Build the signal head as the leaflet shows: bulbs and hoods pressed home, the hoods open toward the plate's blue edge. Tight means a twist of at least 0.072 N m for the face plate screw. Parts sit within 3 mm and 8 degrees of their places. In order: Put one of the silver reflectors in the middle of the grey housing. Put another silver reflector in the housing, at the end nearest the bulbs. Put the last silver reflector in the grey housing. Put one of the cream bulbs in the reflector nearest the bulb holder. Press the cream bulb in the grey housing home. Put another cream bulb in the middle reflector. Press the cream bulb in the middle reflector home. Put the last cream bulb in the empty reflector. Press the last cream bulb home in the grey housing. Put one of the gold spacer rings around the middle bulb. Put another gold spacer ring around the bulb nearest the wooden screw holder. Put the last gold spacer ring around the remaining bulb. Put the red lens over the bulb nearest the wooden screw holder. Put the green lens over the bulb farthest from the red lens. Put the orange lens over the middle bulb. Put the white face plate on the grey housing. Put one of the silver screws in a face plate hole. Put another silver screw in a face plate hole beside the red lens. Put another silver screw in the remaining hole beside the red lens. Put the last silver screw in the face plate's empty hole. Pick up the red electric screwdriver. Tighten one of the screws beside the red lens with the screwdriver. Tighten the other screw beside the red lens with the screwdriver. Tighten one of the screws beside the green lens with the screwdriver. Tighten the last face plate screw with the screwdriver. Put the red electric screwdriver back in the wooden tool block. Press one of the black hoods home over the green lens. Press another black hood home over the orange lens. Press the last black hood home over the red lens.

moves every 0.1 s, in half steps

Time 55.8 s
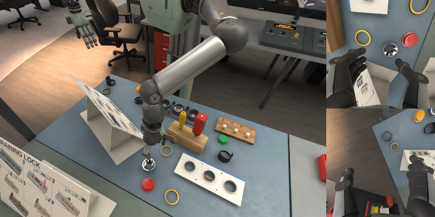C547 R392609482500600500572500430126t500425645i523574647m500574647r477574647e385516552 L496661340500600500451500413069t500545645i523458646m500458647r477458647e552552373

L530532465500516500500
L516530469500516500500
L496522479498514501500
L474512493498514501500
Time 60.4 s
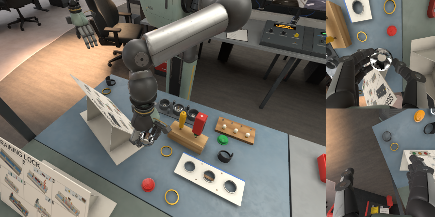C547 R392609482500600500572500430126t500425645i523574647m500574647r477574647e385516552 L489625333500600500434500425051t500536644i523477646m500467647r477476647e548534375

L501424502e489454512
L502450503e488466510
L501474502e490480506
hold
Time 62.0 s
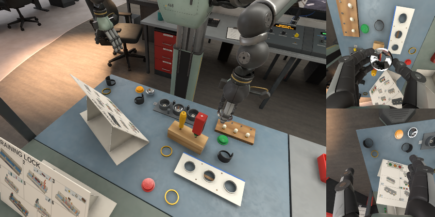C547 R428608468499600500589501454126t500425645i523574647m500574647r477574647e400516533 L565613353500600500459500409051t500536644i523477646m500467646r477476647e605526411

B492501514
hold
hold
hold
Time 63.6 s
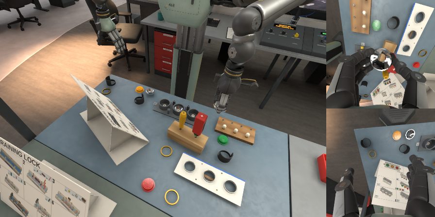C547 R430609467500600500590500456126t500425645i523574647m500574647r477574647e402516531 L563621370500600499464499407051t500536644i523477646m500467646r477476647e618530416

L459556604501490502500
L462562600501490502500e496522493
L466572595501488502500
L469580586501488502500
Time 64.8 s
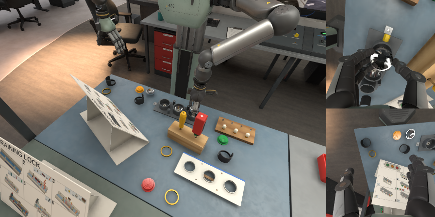C547 R430609466500600500590500456126t500425645i523574647m500574647r477574647e402516531 L549669409500600500481500402051t500536644i523477646m500467646r477476647e608553410

hold
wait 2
L506506501
L511516502
L511522502
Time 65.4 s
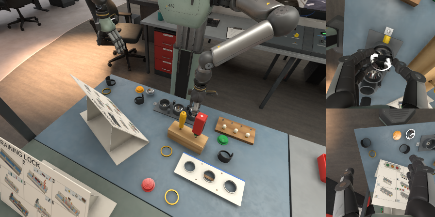C547 R430609466500600500590500456126t500425645i523574647m500574647r477574647e402516531 L549670409500600500481500402051t500536644i523477646m500467646r477476647e609554410

L504524502e498524501
L501514502
hold
hold
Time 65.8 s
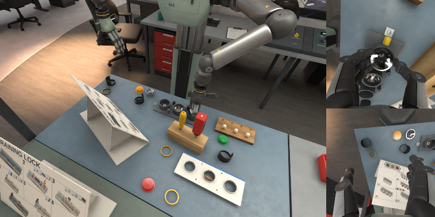C547 R430609467500600500590500456126t500425645i523574647m500574647r477574647e402516531 L550673409500600500481500402051t500536644i523478646m500468646r477476647e609556410

hold
L505502504t500492499m500503499r500506498
Lt500497500i500501500m500501500r500502500
Lt500501500i500499500m500499500r500499500
hold
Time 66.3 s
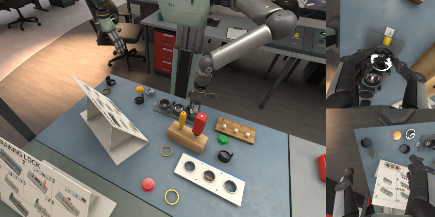C547 R430609466500600500590500456126t500425645i523574647m500574647r477574647e402516531 L550674409500600500481500402053t500538645i523478646m500467646r477476647e609557410

Lt500501500i500498500m500499500r500498500
L504498502i500498500m500498500
L504488502t500502500i500496500m500496500r500496500
L500478504t500506500i500491500m500493500r500490500
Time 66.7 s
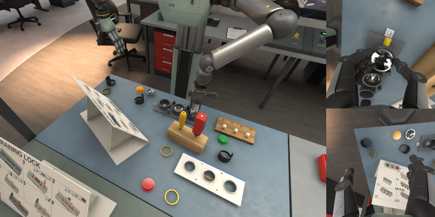C547 R430609466500600500590500456126t500425645i523574647m500574647r477574647e402516531 L550672409500600500481500402057t500540645i523475646m500465646r477473647e609556411

L489470512t500511500i500484501m500490501r500484500
L473464522t500508500i500485501m500493501r500485500
L451468538t500504500m500497500r500491500
L430474554t500499500i500495500
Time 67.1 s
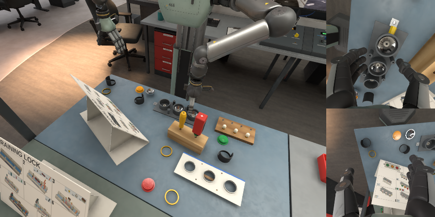C547 R430609466500600500590500456126t500425645i523574647m500574647r477574647e402516531 L542666415500600500481500402072t500547645i523459647m500457647r477458647e605554409

L416480565t500498500e409496484
L410484571t500497500
L407488573i500499500
L409490572
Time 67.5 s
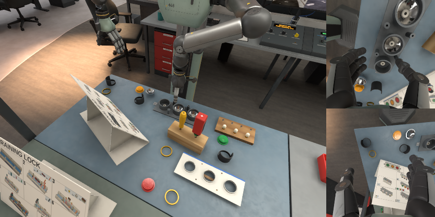C547 R430609466500600500590500456126t500425645i523574647m500574647r477574647e402516531 L525663428500600500481500402070t500545645i523458647m500458646r477458647e584554407

L409492572
L410494571
L410496574e391512526
L410500574e394514534
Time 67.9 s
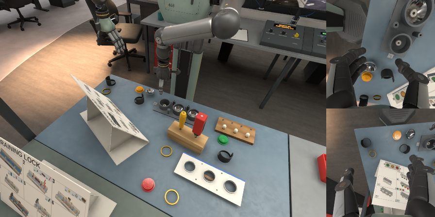C547 R430609466500600500590500456126t500425645i523574647m500574647r477574647e402516531 L501662446500600500481500402069t500545645i523458647m500458646r477458647e560557412

L412506570e403518541
L422514564e412522544
L440526547501500502500e434522537
L461536532e457528530
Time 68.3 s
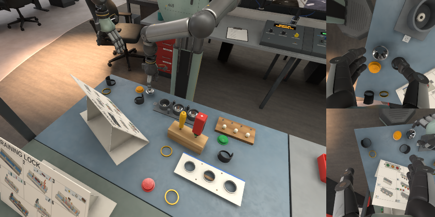C547 R429609467500600500590500456126t500425645i523574647m500574647r477574647e402516531 L485667458500600500481500402069t500545645i523458647m500458646r477458647e540562421

L484538515
L499534506
L503520501
hold
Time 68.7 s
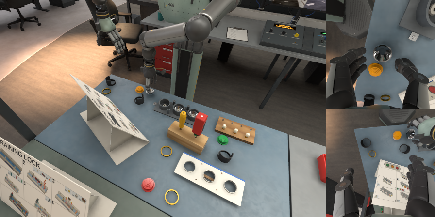C547 R430609466500600500590500456126t500425645i523574647m500574647r477574647e402515531 L484673460500600500481500402069t500545645i523458647m500458646r477458647e538567424

hold
hold
hold
hold
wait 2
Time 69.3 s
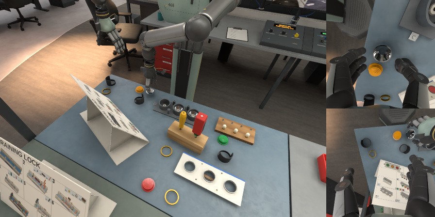C547 R430609467500600500590500456126t500425645i523574647m500574647r477574647e402515531 L484673460500600500481500402069t500545645i523458647m500458646r477458647e538567424

hold
L506500501
hold
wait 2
L501516494
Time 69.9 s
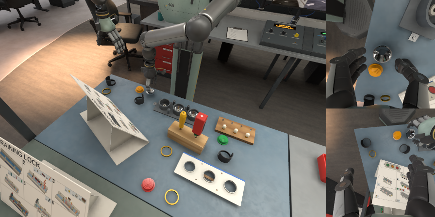C547 R430609467500600500590500456126t500425645i523574647m500574647r477574647e402515531 L484673460500600500481500402069t500545645i523458647m500458646r477458647e538567423

L499534491
L498542494
L501538497
L503522501
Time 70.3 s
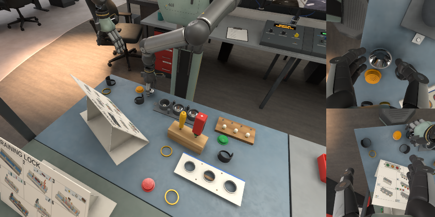C547 R430609467500600500590500456126t500425645i523574647m500574647r477574647e402515531 L484680458500600500481500402069t500545645i523458647m500458646r477458647e538572425

hold
L503498501
hold
Lt500498500i500502500m500502500r500502500
L503500501t500495500i500505500m500505500r500505500
hold
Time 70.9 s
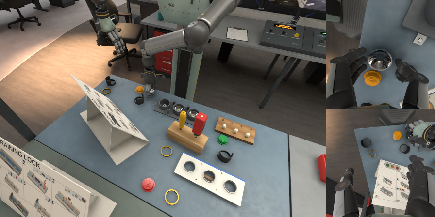C547 R430609467500600500590500456126t500425645i523574647m500574647r477574647e402515531 L484682458500600500481500402068t500544645i523459647m500458646r477459647e538572425

L503500501t500495500i500505500m500505500r500505500
Lt500495500i500505500m500505500r500505500
Lt500495500i500505500m500505500r500505500
Lt500495500i500505500m500505500r500505500
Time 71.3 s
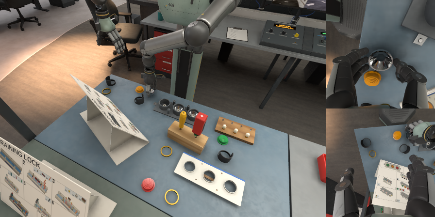C547 R430609467500600500590500456126t500425645i523574647m500574647r477574647e402515531 L484682458500600500481500402056t500538645i523465647m500465647r477465647e538573425

Lt500495500i500505500m500505500r500505500
Lt500501500i500505500m500499500r500506500
Lt500501500i500506500r500506500
Li500506500r500506500
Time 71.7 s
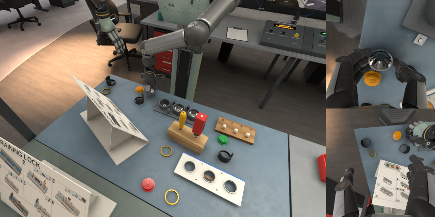C547 R430609467500600500590500456126t500425645i523574647m500574647r477574647e402515531 L484682458500600500481500402055t500537645i523470647m500465647r477470647e538573425

Li500506500r500506500
Li500506500r500501500
L503488501i500506500
L503476501t500497499i500501499m500501500r500503499
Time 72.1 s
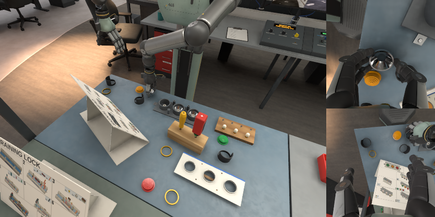C547 R430609467500600500590500456126t500425645i523574647m500574647r477574647e402515531 L484682458500600500481500402057t500539645i523476647m500464647r477474647e538572425

L508464495500498500500t500492499i500502499m500503500r500505499
L516456485500494500500t500488498i500503498m500505499r500506498
L531452464500490500500i500505498m500505499
L546454445500486500500i500506498m500505499r500507498
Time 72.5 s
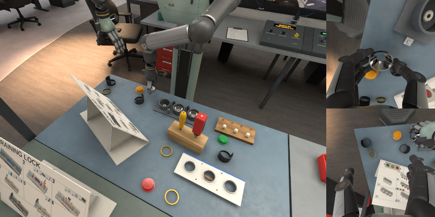C547 R430609467500600500590500456126t500425645i523574647m500574647r477574647e402515531 L486674455500600500484500401053t500537645i523475647m500466646r477474647e543567420

L560458431500482500500e569460459
L568462424500478500500i500506499e581466460
L564470426500480500500m500504500e581474467
L559480432500484500500
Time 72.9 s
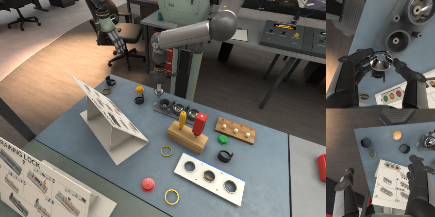C547 R430609466500600500590500456126t500425645i523574647m500574647r477574647e402515531 L500665438500600500500500400052t500537645i523476646m500467646r477475647e560559412

L545496448500488500500
L531510464499492498500
L519520481499496498500
L508526495500498500500
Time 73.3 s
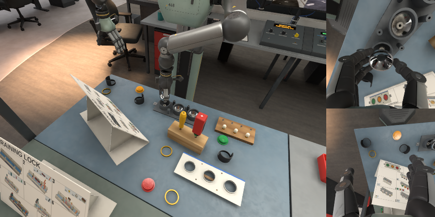C547 R430609467500600500590500456126t500425645i523574647m500574647r477574647e402516531 L508666429500600500507500400052t500537645i523476647m500467647r477475647e569559409

L503518501
hold
hold
hold
hold
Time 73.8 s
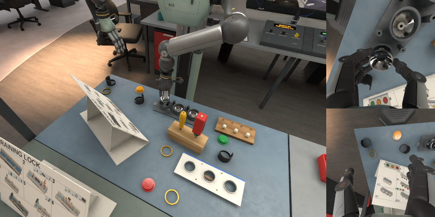C547 R430609467500600500590500456126t500425645i523574647m500574647r477574647e402516531 L508669429500600500507500400052t500537645i523476647m500467647r477475647e569561410

L502510499
L501520497
L502522499
L503520501
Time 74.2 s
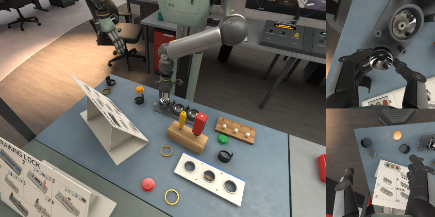C547 R430609466500600500590500456126t500425645i523574647m500574647r477574647e402516531 L508672428500600500507500400052t500537645i523476647m500467647r477475647e568563410

L501512502
hold
hold
hold
Lt500495500i500503500m500502500r500503500
